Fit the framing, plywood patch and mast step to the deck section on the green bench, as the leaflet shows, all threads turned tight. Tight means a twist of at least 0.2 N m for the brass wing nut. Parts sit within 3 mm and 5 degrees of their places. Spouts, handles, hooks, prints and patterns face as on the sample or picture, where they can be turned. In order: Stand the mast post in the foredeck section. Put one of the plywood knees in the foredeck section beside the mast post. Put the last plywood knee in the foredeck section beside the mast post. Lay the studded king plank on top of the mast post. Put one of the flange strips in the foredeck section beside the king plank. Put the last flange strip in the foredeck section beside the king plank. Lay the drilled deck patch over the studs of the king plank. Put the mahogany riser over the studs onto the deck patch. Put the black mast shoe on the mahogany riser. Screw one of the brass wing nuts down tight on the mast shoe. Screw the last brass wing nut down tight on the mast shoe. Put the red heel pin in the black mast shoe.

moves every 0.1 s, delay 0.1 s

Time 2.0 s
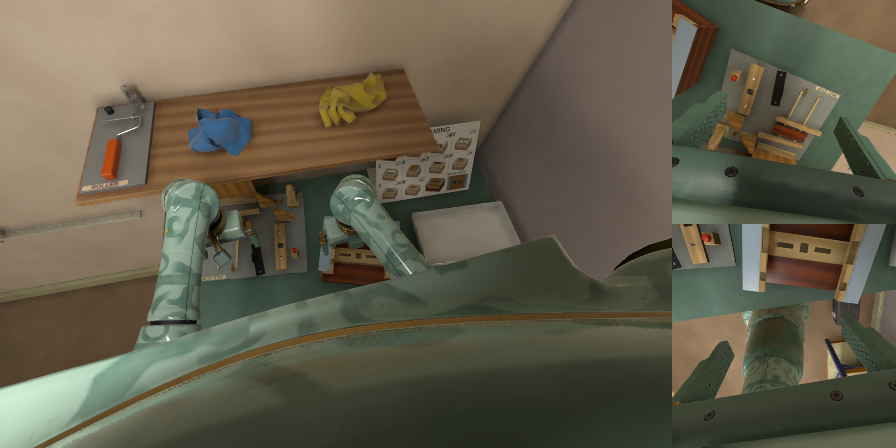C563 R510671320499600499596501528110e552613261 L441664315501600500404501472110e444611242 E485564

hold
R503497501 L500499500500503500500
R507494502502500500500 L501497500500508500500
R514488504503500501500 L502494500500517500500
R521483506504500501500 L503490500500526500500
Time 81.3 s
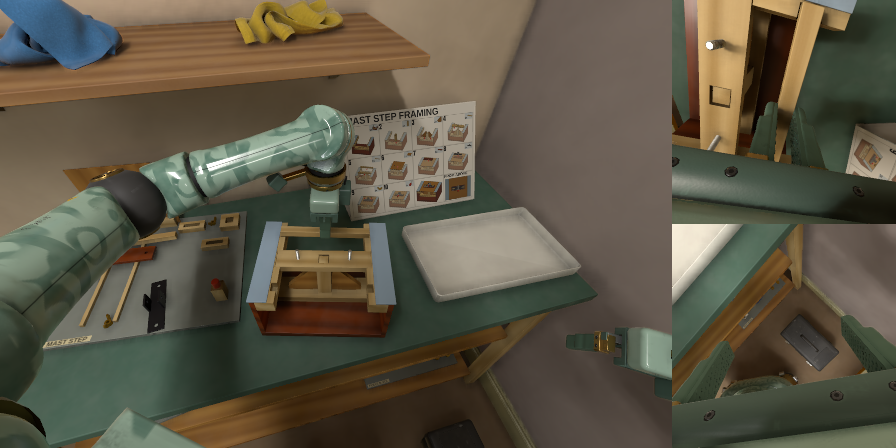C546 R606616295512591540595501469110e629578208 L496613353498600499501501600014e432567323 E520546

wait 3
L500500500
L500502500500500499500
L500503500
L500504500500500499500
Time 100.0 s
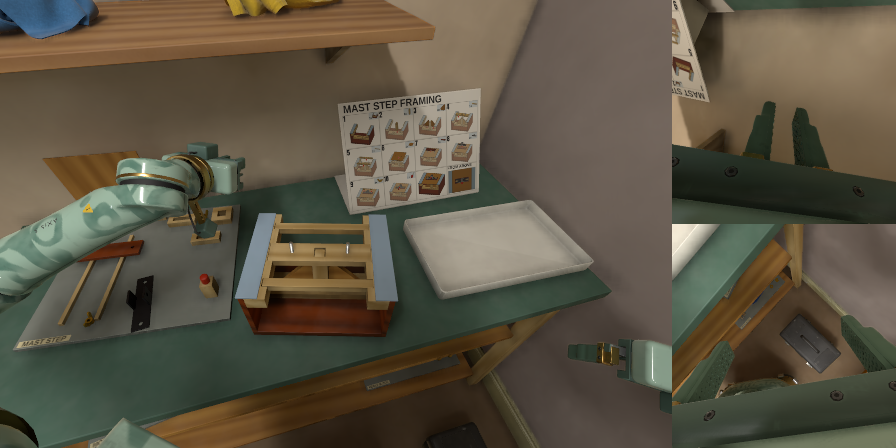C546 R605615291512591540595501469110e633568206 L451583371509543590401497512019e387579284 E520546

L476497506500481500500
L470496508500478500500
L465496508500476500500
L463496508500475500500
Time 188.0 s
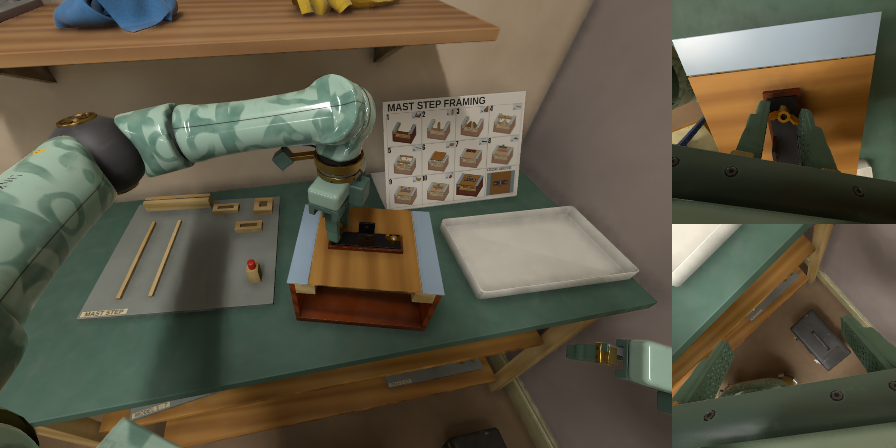C546 R605616291512591540595501469110e633568206 L502598340499600499541501591029e432550326 E520546

L500501500
L500503500
L500505499
L499505499
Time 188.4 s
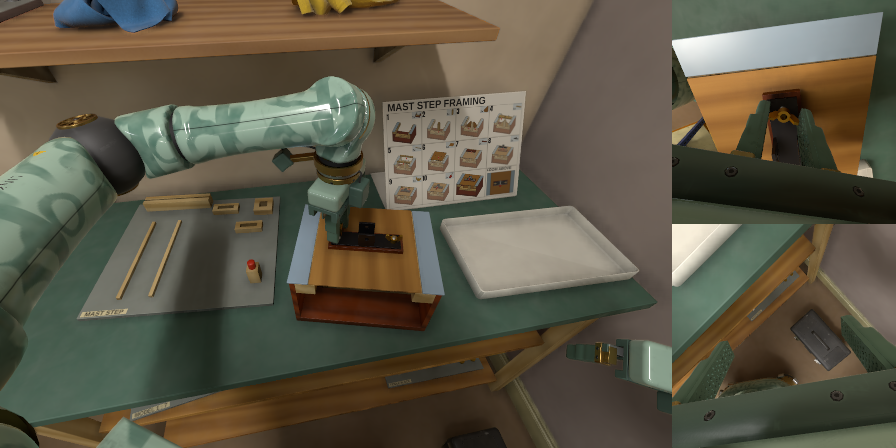C546 R605616291512591540595501469110e633568206 L502599340499600499541501591029e432550326 E520546

L499504500
L500499500
hold
hold
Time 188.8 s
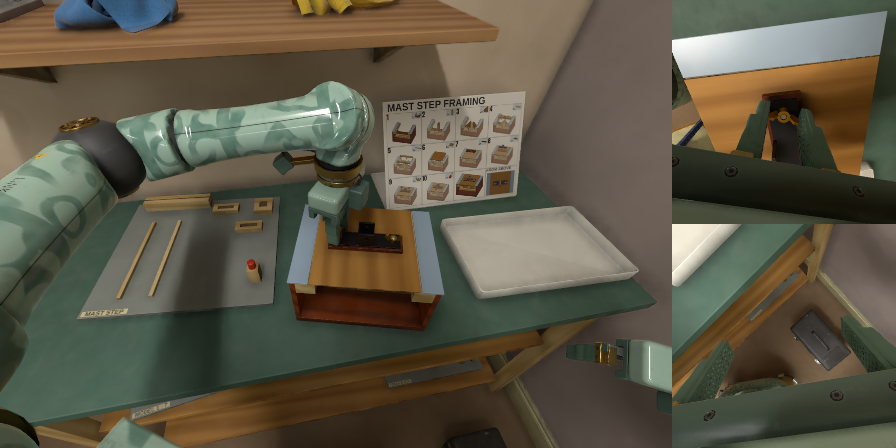C546 R605616291512591540595501469110e633568206 L502600340499600499541501591029e432551326 E520546

hold
hold
hold
L499499500500500500508
hold
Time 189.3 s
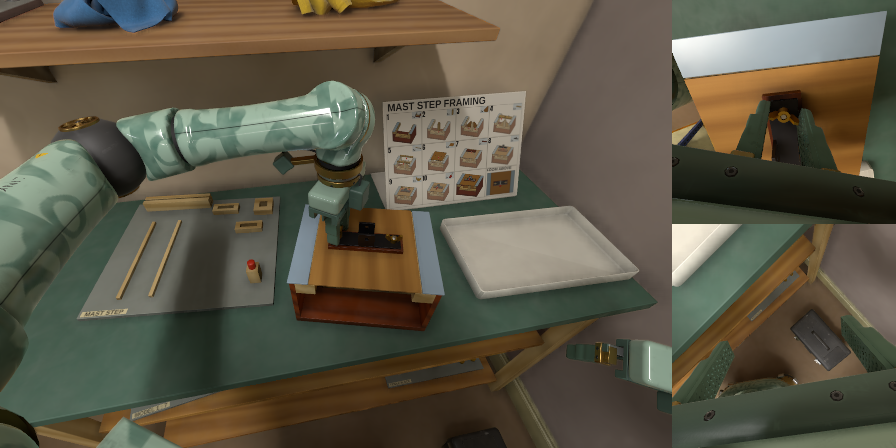C546 R605616291512591540595501469110e633568206 L502600340499600499541501591037e432551326 E520546

hold
L500500499
L500500499500494500500
L500500499500474500500
L500500500500456500500
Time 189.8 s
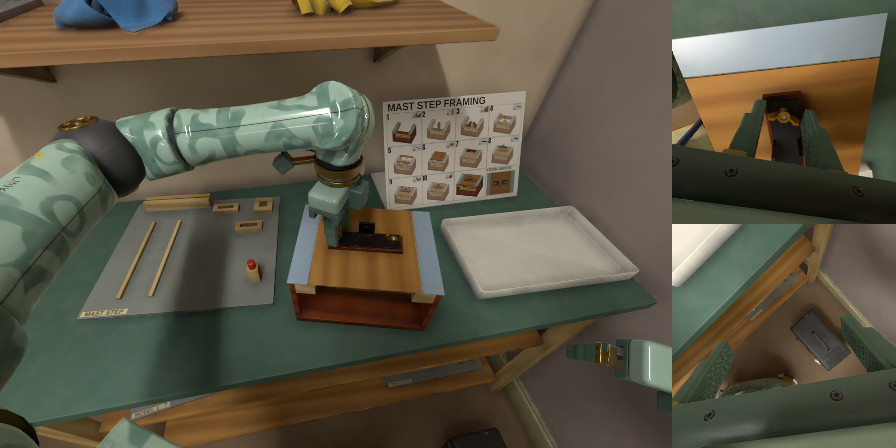C546 R605616291512591540595501469110e633568206 L502600340499600499533501594037e431549326 E520546

L500500500500449500500
L500499500500448500500
L500499499500448500500
L500499499500448500500
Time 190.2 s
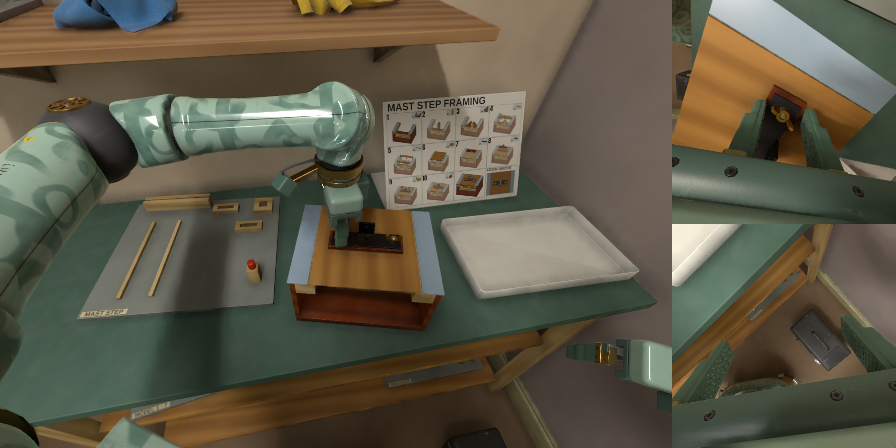C546 R605616291512591540595501469110e633568206 L502600340499600499450500587037e431543326 E520546

L500500499500448500500
L500500500500454499500
L500499500500474499500
L500499499500492500500
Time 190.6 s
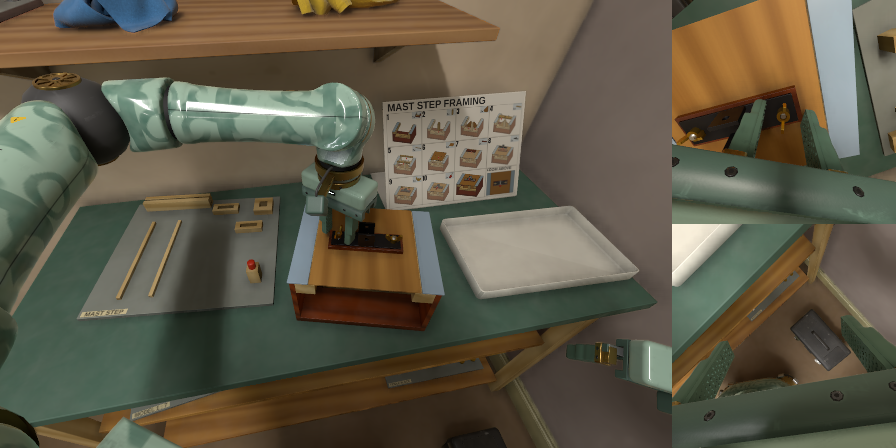C546 R605616291512591540595501469110e633568206 L502600340499600499409500542037e431538326 E520546

hold
L500500500500500500463
hold
hold
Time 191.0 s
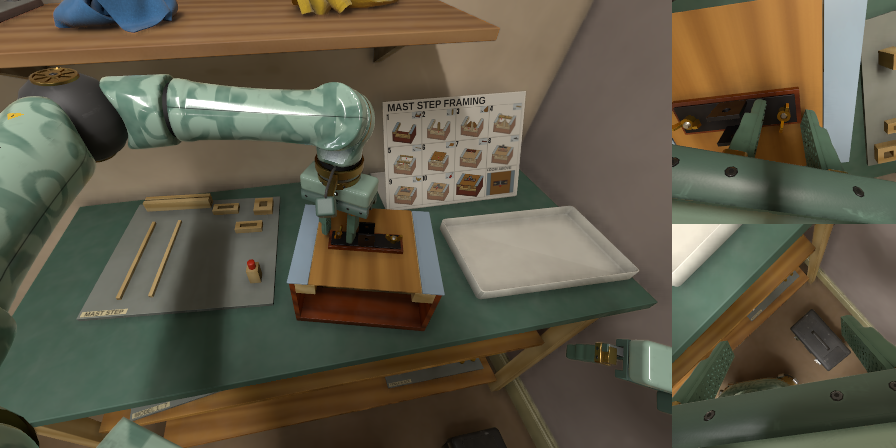C546 R605616291512591540595501469110e633568206 L502600340499600499409499541022e432538326 E520546

hold
hold
hold
L500500500500523500500
L500500500500546500500e499515500
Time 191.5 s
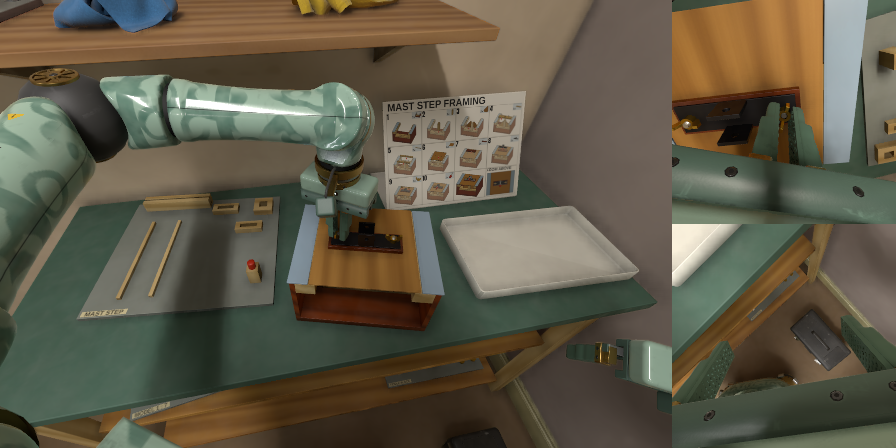C546 R605616291512591540595501469110e633568206 L502600340499600499421500561011e432539327 E520546

L499501500500553500500
L499502500500554500500
L499502500500554500500
L499502500500554500500
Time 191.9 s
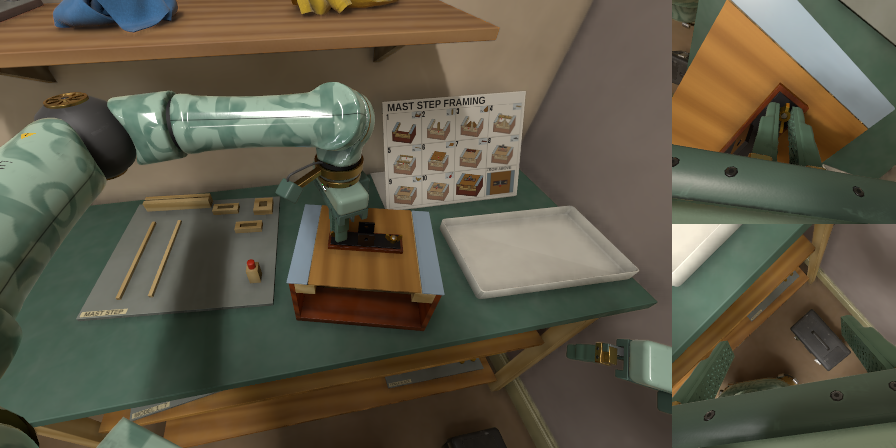C546 R605616291512591540595501469110e633568206 L502600340500600499479501598011e431546326 E520546

L499502500500554500500
L499502500500554500500e502518498
L499502500500554500500
L499502500500555500500
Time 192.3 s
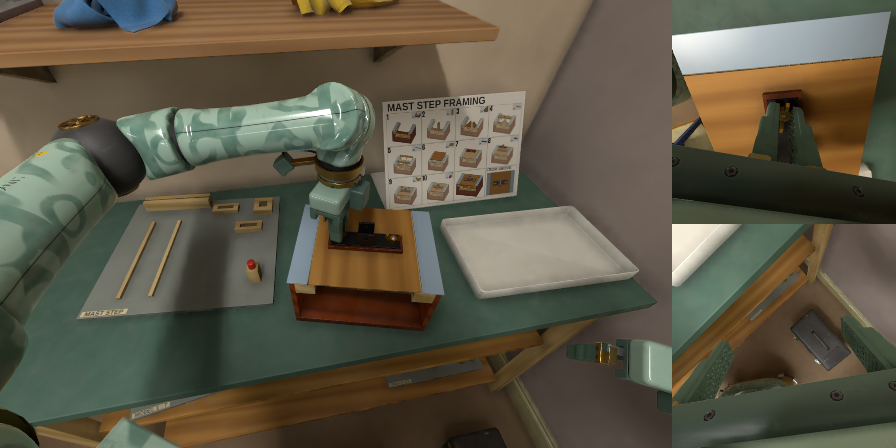C546 R605616291512591540595501469110e633568206 L503600340500600499565501576011e432552326 E520546

L499502500500555501500
L499502500500554500500
L499502500500554500500e503518496
L499502500500554500500
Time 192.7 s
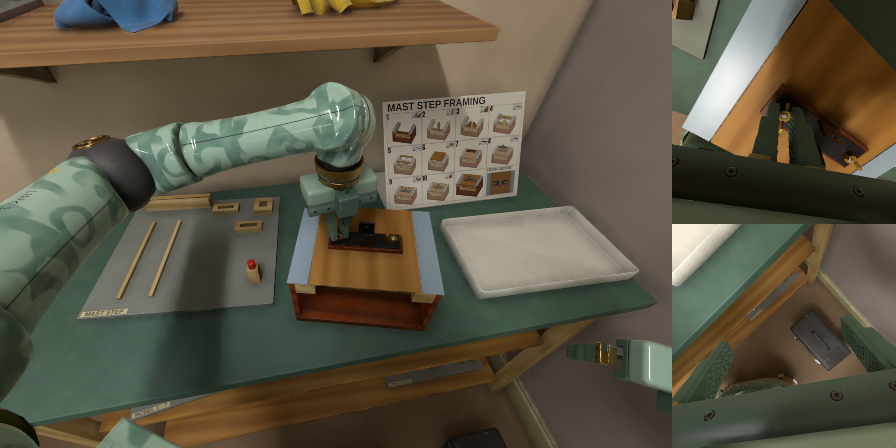C546 R605616291512591540595501469110e633568206 L503600340499600499599501515011e433558325 E520546

L499502500500554500500
L499502500500554500500e505517496
L499502500500554500500
L499502500500555500500
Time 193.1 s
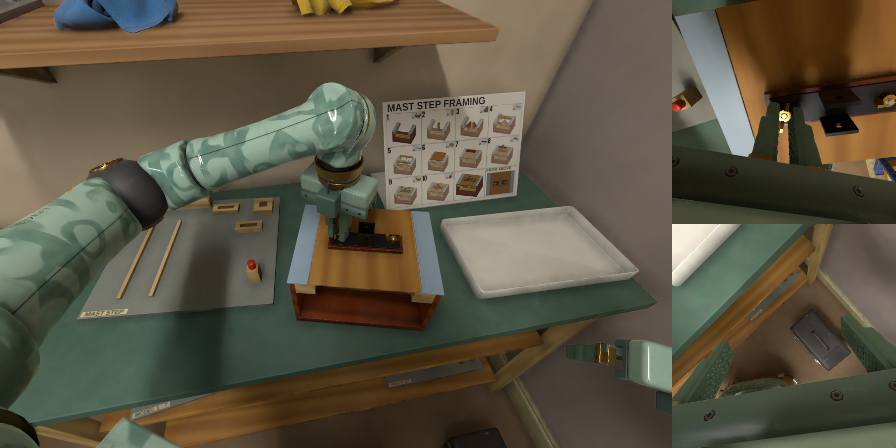C546 R605617291512591540595501469110e633568206 L503600340499600499579500439011e435565323 E520546

L499502500500555500500e503509498
L499502500500554500500e501503499
L499501500500554500500e500500500
L499501500500554500500
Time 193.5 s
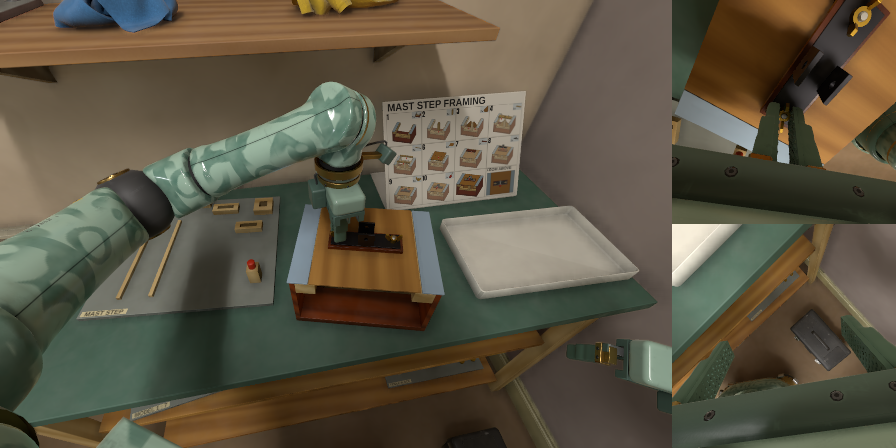C546 R605616291512591540595501469110e633568206 L503600340500600500509500400011e436566323 E520546

L499500500499554500500
L499499500499551500500
L499499500500532500500
hold
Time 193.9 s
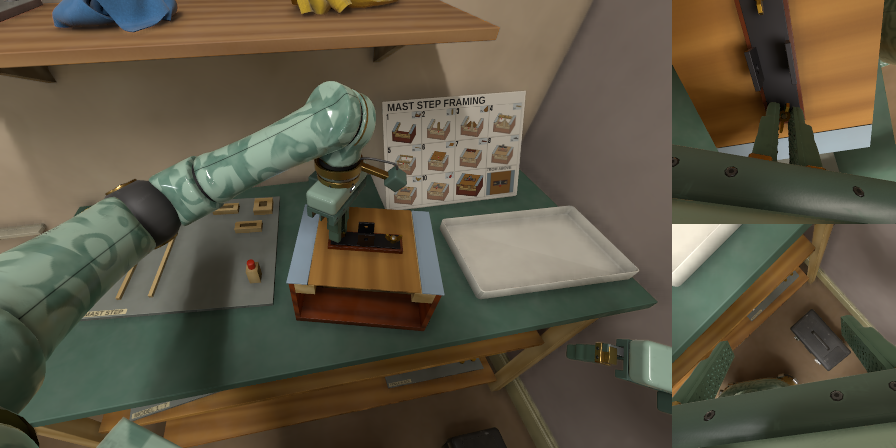C546 R605616291512591540595501469110e633568206 L503600340500600500444499417011e437570321 E520546

L499499499500502500500
hold
hold
L499499499500499501525
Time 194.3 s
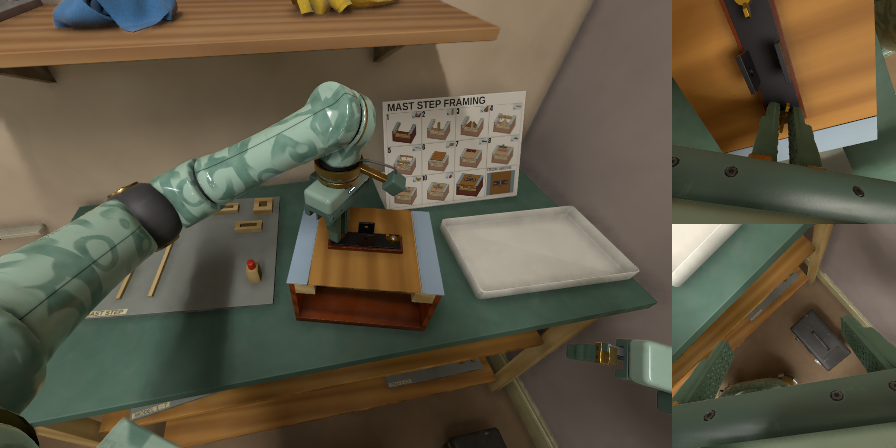C546 R605616291512591540595501469110e633568206 L503600340500600500443499418011e437571321 E520546

hold
hold
hold
L500500500500496500500
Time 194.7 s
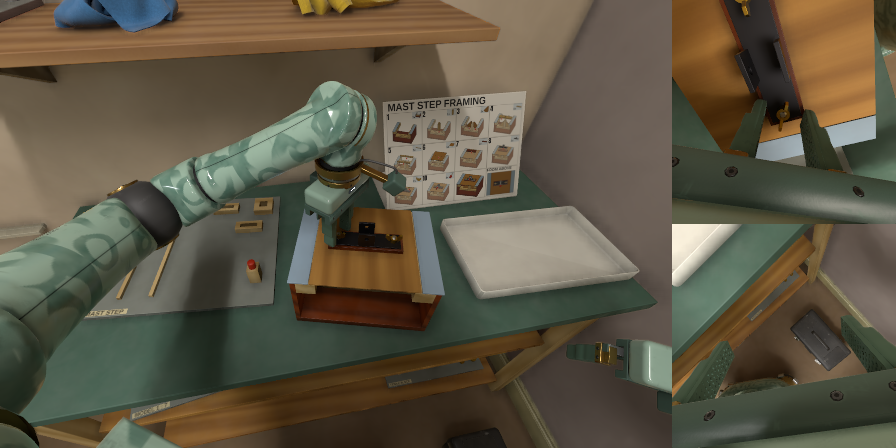C546 R605616291512591540595501469110e633568206 L502600340499600500443499418036e437570321 E520546

L500500500500477500500
L500499500500456500500
L500499500500446500500e494486504
L500499500501444500500
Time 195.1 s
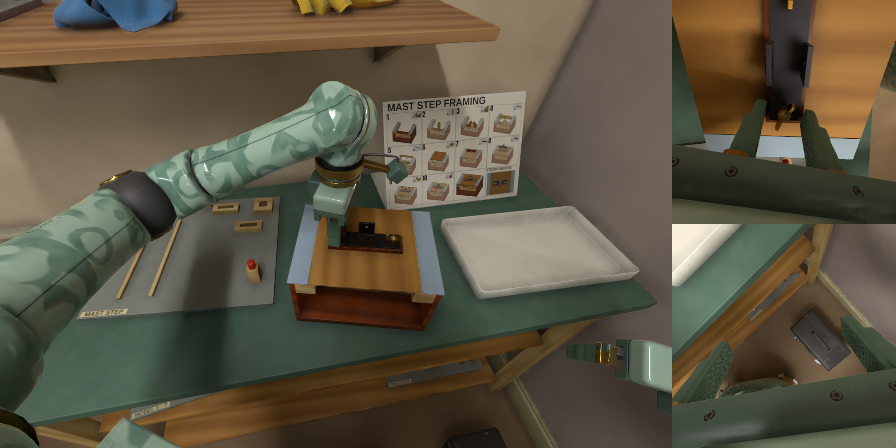C546 R605616291512591540595501469110e633568206 L503600340499600499505499400036e436566323 E520546

L500499499501444500500
L500499499501444499500
L501499500500444499500
L500499500500444500500
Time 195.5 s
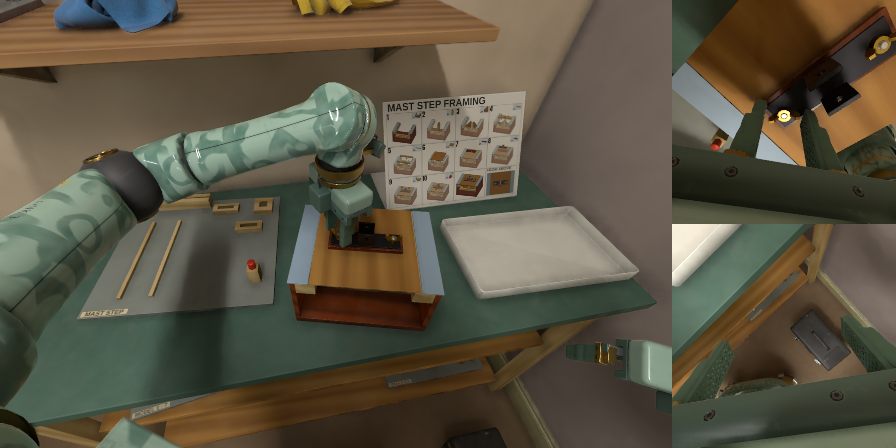C546 R605616291512591540595501469110e633568206 L503600340499600499578500437036e433558325 E520546

L500500500500445500500e498488503
L500499499500445500500
L500499499500444500500
L500499500500444500500
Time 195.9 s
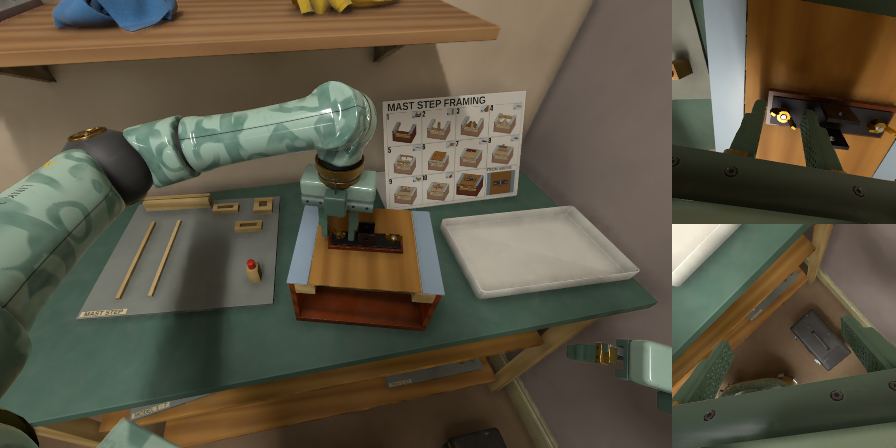C546 R605616291512591540595501469110e633568206 L503600340499600499599501516036e432552326 E520546

L500500500500445500500
L500499500500445500500
L500499500500444500500
L500499499500444500500
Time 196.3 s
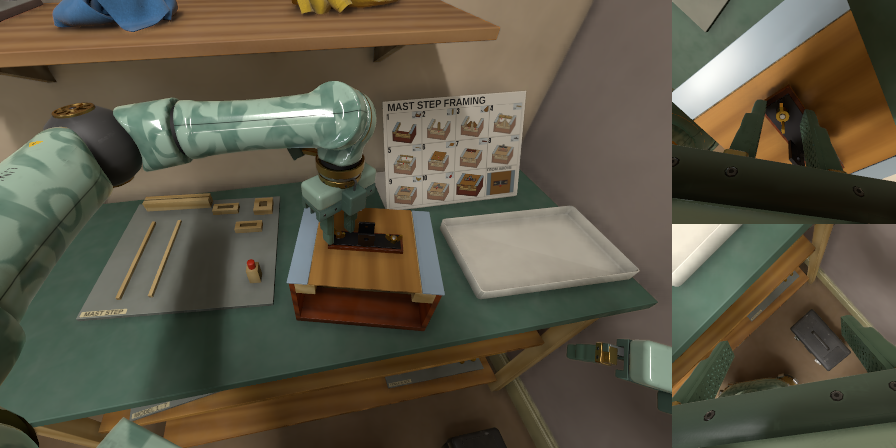C546 R605616291512591540595501469110e633568206 L503600340499600499554501584036e432545326 E520546

L500499499501444500500
L500499499500445500500
L500499500500445500500
L500499500500444500500
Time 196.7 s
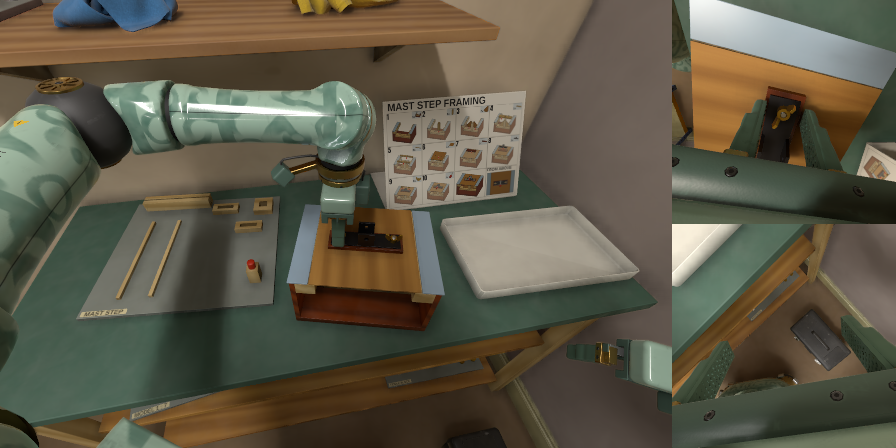C546 R605616291512591540595501469110e633568206 L503600340499600499485501599036e432539327 E520546

L500499499500444499500
L499499499500444499500
L499500500500444500500
L500500500500445500500
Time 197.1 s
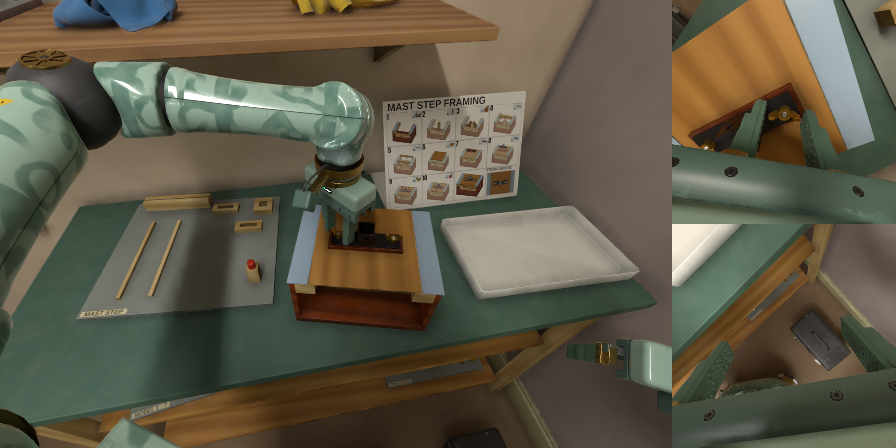C546 R605616291512591540595501469110e633568206 L503600340499600499416500554036e433532326 E520546

L500499500500445500500
L500499499500445500500
L500499499500444500500
L500499500500448499500
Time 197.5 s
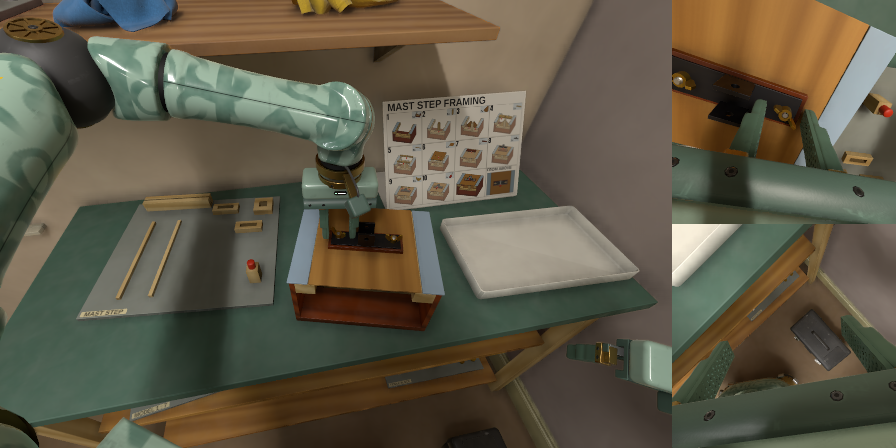C546 R605616291512591540595501469110e633568206 L503600339499600499403498474036e435526326 E520546

L500499500500467499500
hold
hold
L500500500500500500464
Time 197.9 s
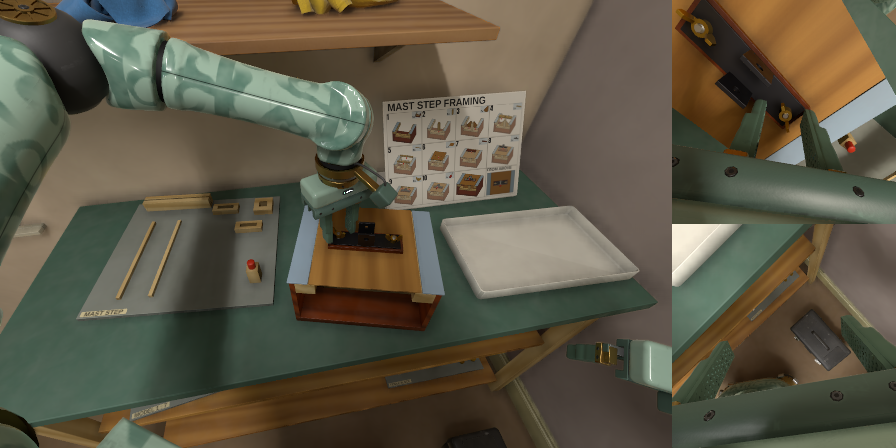C546 R605616291512591540595501469110e633568206 L503600340499600499415499447036e435524325 E520546

hold
hold
L500499500
L500499500500504500500
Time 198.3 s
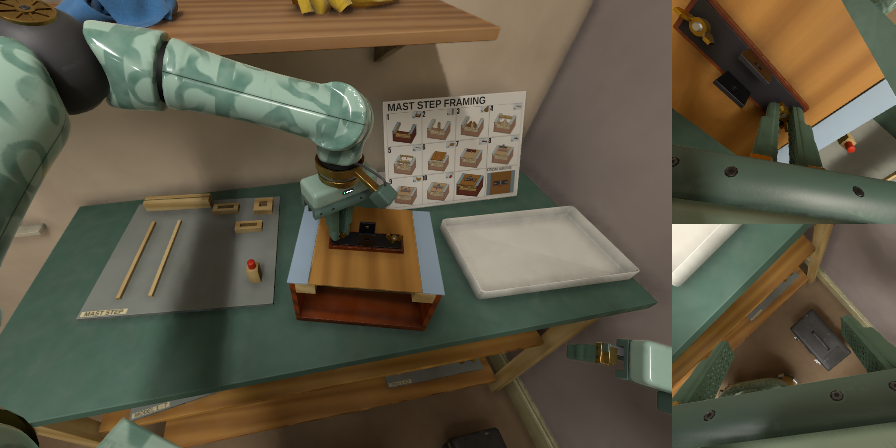C546 R605616291512591540595501469110e633568206 L502600340499600499415499447011e435524325 E520546

L500500500500524500500
L500500500500545500500
L500501500500554500500
L500502499500555500500
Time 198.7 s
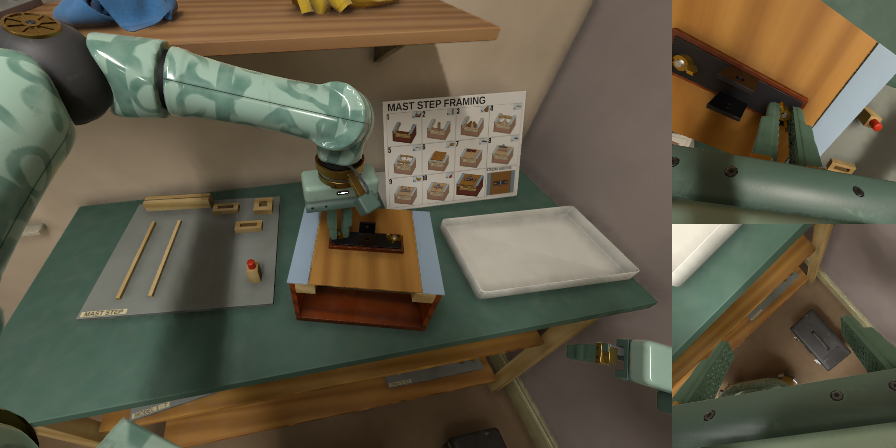C546 R605616291512591540595501469110e633568206 L503600340499600499401499510011e434528326 E520546

L500502499500555500500
L499502500500556500500
L499502500500556500500
L499502500500556500500
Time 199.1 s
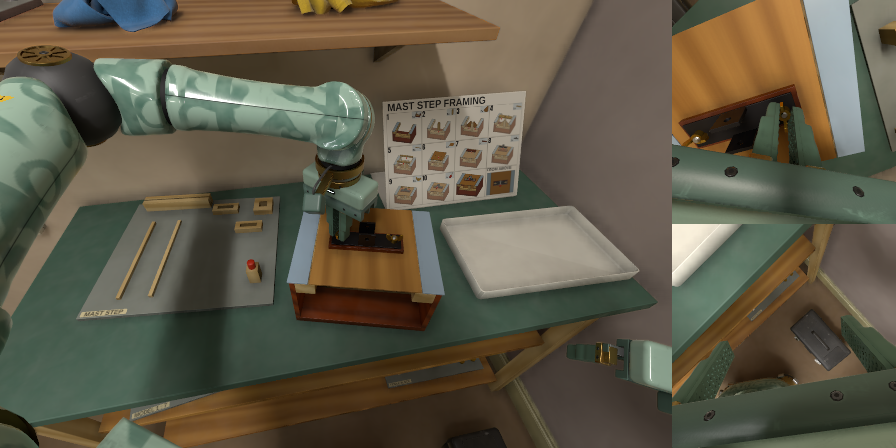C546 R605616291512591540595501469110e633568206 L503600340499600499433500574011e432535326 E520546

L499502500500556500500
L499502500501555500500
L499502500500555500500
L499502500500556500500
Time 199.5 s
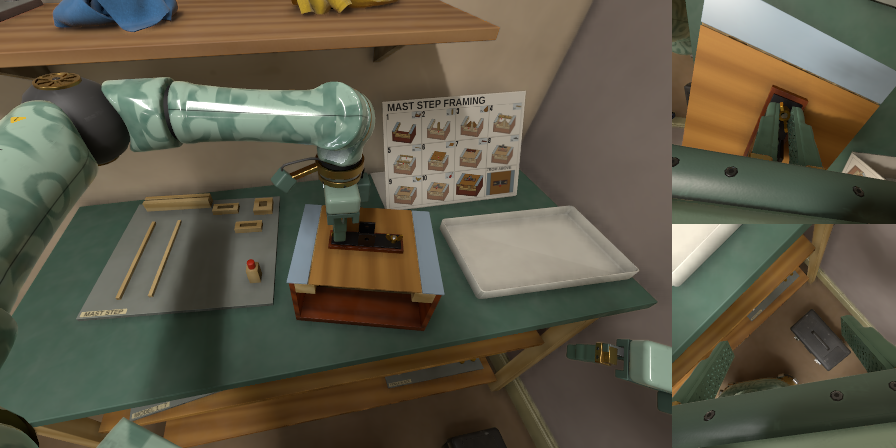C546 R605616291512591540595501469110e633568206 L503600340499600499509501600011e432541327 E520546

L499502500500556500500e500519499
L499502500500556500500
L499502500500556500500
L499502500500556500500
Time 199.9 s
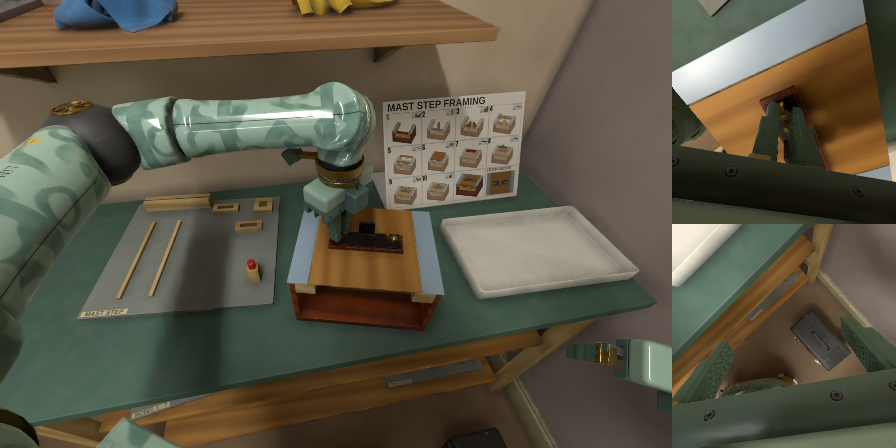C546 R605616291512591540595501469110e633568206 L503600340499600499581501559011e432548326 E520546

L499502500500556500500
L499502500500556500500
L499502500500556500500
L499502500500556500500
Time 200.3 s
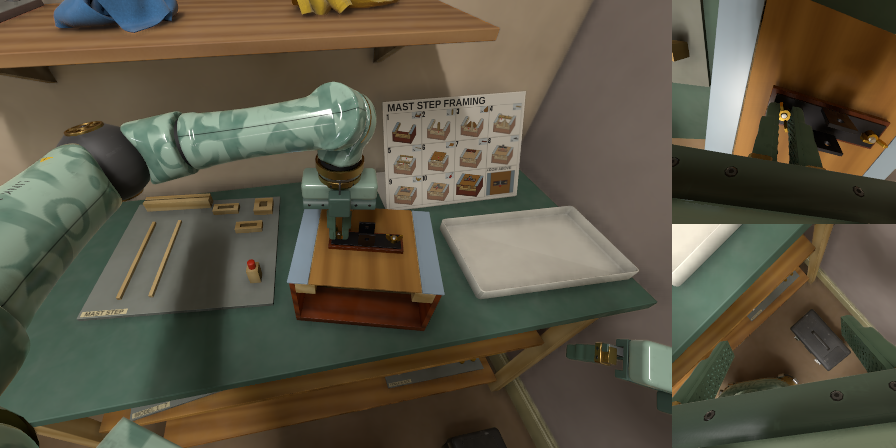C546 R605616291512591540595501469110e633568206 L503600340499600499598501480011e432553326 E520546

L499502500500555500500e503519496
L500502500500556500500
L500502500500556500500
L500502500500556500500
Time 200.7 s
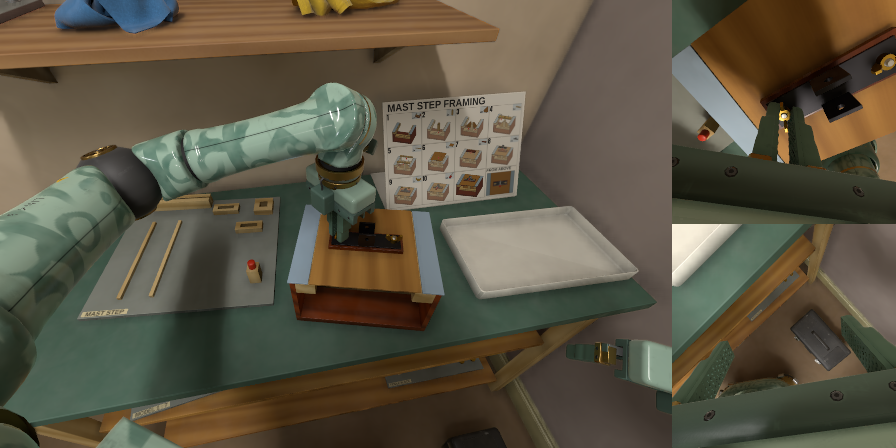C546 R605617291512591540595501469110e633568206 L503600340499600499551500414011e434561324 E520546

L500501500500556500500
L500501500499556500500e506519495
L500500499499556500500
L500500499499552500500
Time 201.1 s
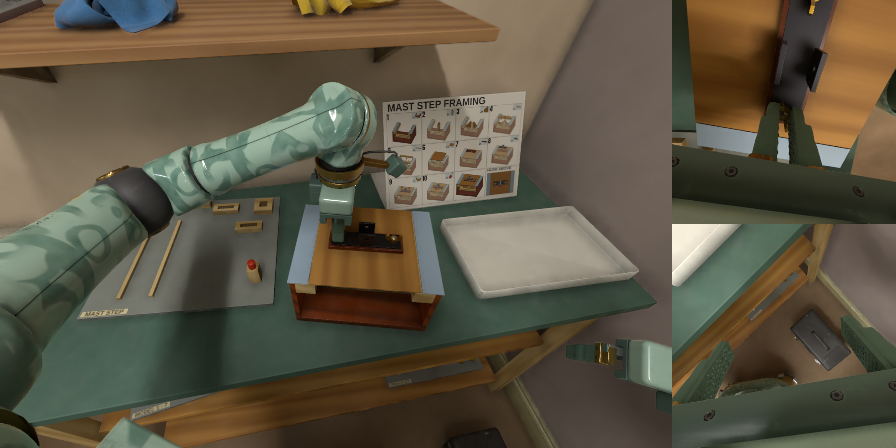C546 R605616291512591540595501469110e633568206 L503600340499600500470499405011e436567322 E520546

L500499499499533500500
hold
hold
hold
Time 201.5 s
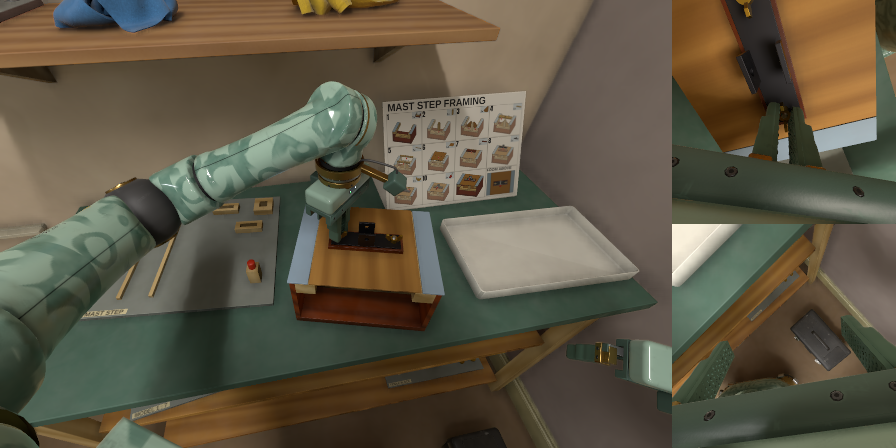C546 R605616291512591540595501469110e633568206 L503600340499600500444499417011e437569322 E520546

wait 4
L500499498500500500525
hold
hold
hold
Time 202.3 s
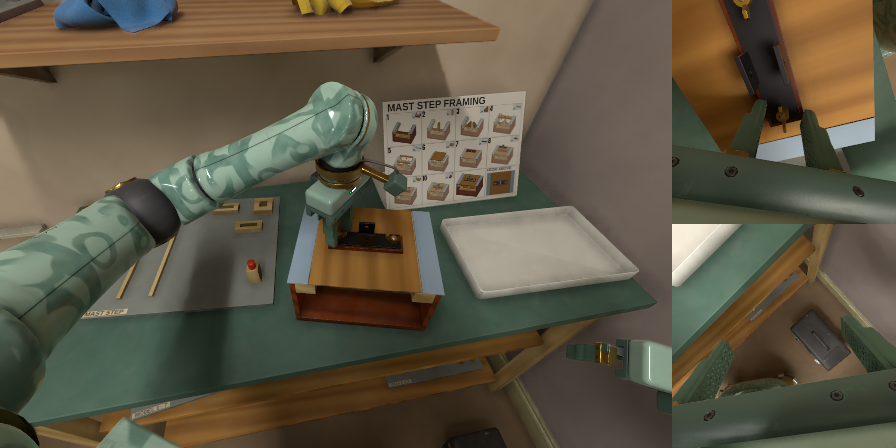C546 R605616291512591540595501469110e633568206 L503600339499600500444499417036e437569322 E520546

L500500500499488500500
L500499500500466500500
L500499500501450500500e495487504
L500499500500445500500
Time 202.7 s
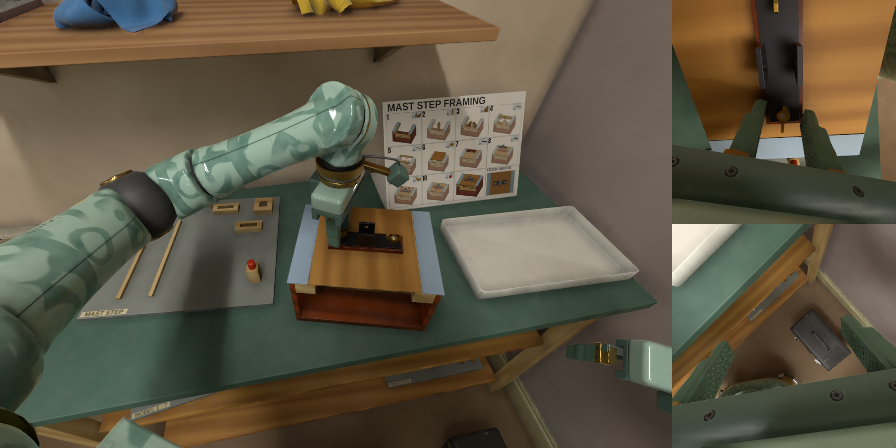C546 R605616291512591540595501469110e633568206 L503600340499600500494499400036e436566323 E520546

L500500500500444500500
L500499500500444500500
L500499499500444500500
L500499500501444500500e496487503
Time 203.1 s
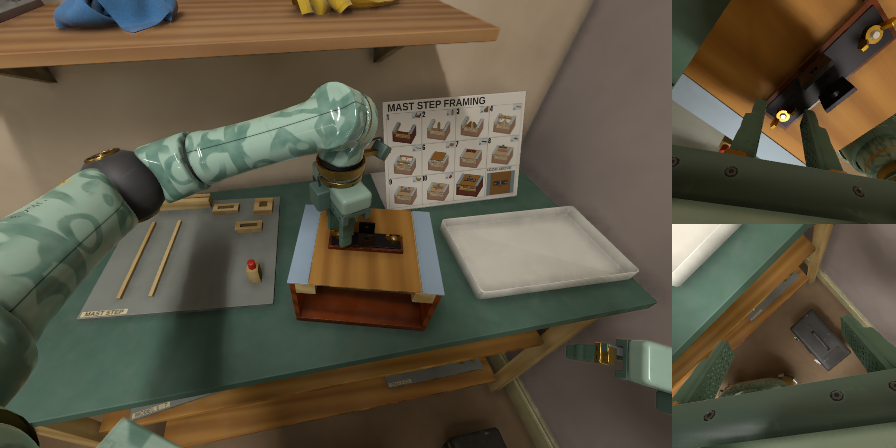C546 R605616291512591540595501469110e633568206 L503600340499600499571500429036e434558325 E520546

L500499500501444500500
L500500499500445500500
L500499499500445500500
L500499500500444500500
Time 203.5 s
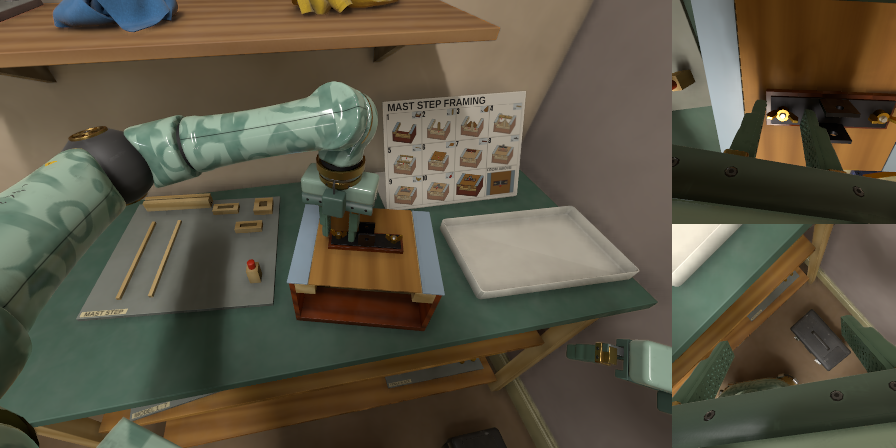C546 R605616291512591540595501469110e633568206 L503600339499600499600501495036e433552326 E520546

L499499500500444500500
L499499500500444499500
L500499499500445499500
L500499499500445500500
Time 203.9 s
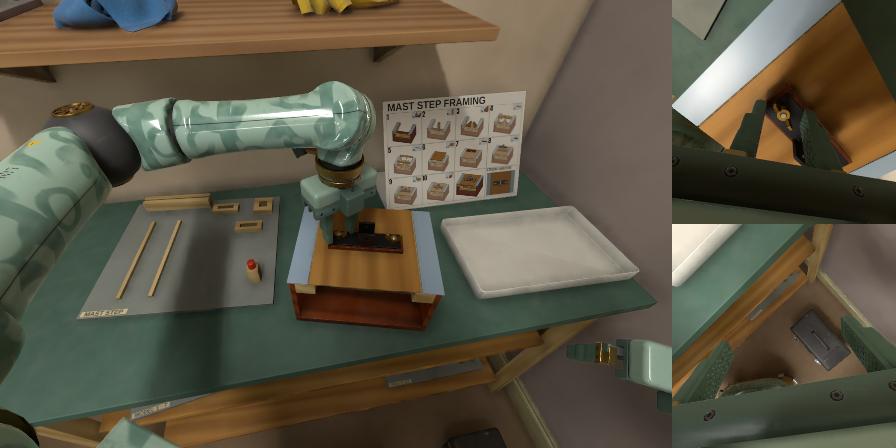C546 R605616291512591540595501469110e633568206 L503600339500600499571501571036e432545326 E520546

L500500500500444501500
L500500500500444500500
L500499500500445500500
L500499499500445500500
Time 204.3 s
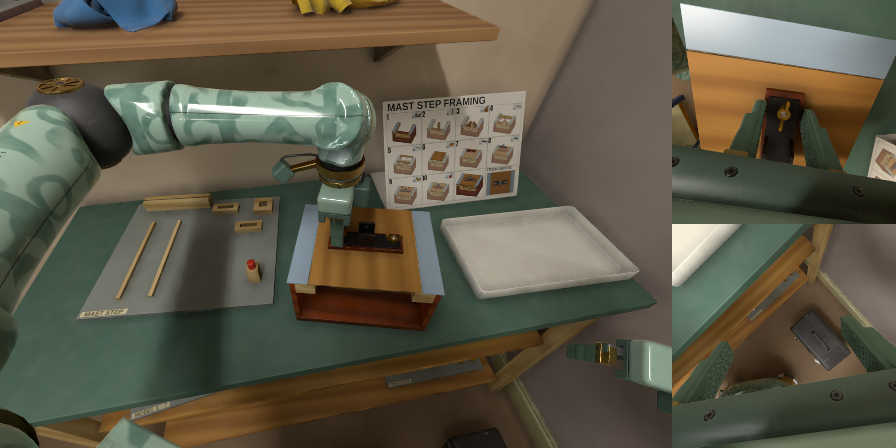C546 R605616291512591540595501469110e633568206 L503600340499600499485500599036e432539327 E520546

L500499499500444500500
L500499500500444500500
L500499500500444499500
L499499500500444499500
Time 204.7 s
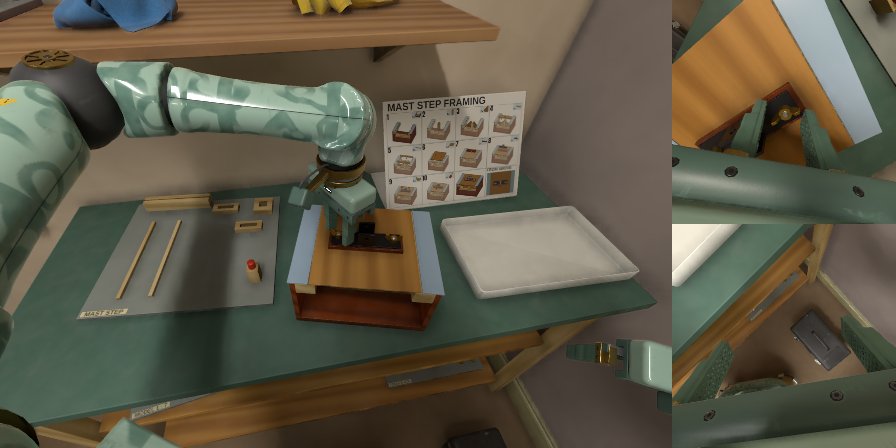C546 R605616291512591540595501469110e633568206 L503600340499600499422500563036e433532326 E520546

L499499499500445500500
L500499499500445500500
L501500499500444500500
L500500500500444500500
